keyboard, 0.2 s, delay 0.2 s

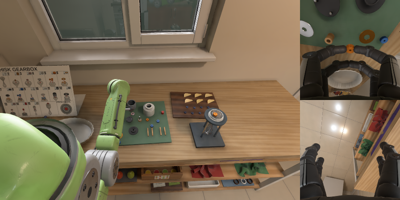R 582 519 108, 0 100 0, -38 0 93, 126, tips 18 -74 147, 18 74 147, -18 74 147, -18 -74 147. L -197 648 443, -25 97 -6, 23 0 -97, 12, tips 19 14 130, 18 -14 131, -18 -7 131, -18 4 131. Base. Head 28 46. Camera 705, 0 72 70, 100 0 0

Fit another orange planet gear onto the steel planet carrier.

L> d45 r16 w2 e10 x12 thumb 0 -1 0 index 0 1 0 middle 0 1 -1 ring 0 -1 -1
